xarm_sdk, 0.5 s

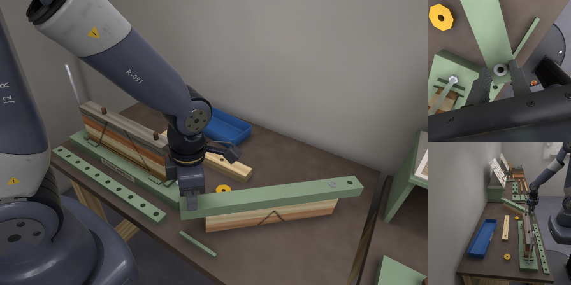R 312 -106 902, 0 0 -100, -70 -72 0, 30. Base. Camera 26 -363 1363, 64 45 -62, 58 -81 2
arm.set_servo_cartesian([312.0, -105.9, 902.0, 179.9, -0.2, -44.1])
arm.set_gripper_position(232)
base.move(0.0, 0.0, 0.0)

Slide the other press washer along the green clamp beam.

arm.set_servo_cartesian([311.0, -106.3, 901.8, 179.9, -0.2, -43.6])
arm.set_gripper_position(124)
base.move(0.0, 0.1, 0.0)
